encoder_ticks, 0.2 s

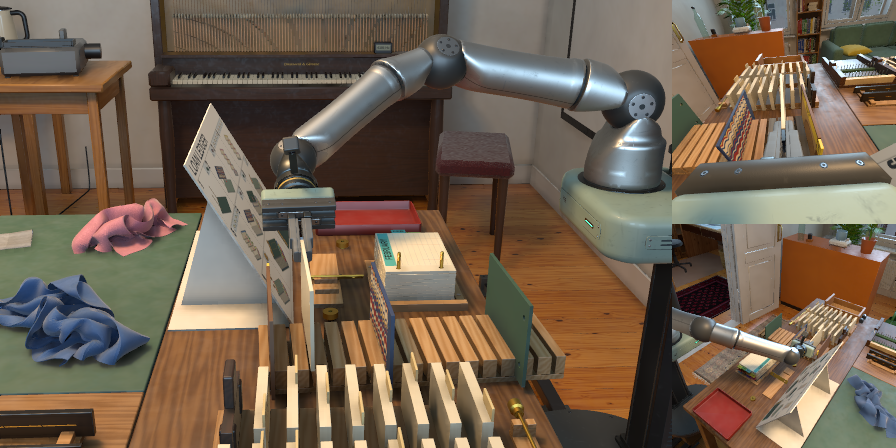R joints 4 75 48 59 32 48 75, 678 407 144, -5 94 -34, 100 5 -1, 4. Torso joints 525. Base. Camera 689 1434 575, -5 -93 -35, -100 6 1
2096,2899,2597,2722,2414,2598,2897,4,525,0,0,2048

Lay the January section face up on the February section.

2128,2848,2599,2752,2421,2622,2918,0,525,0,0,2048
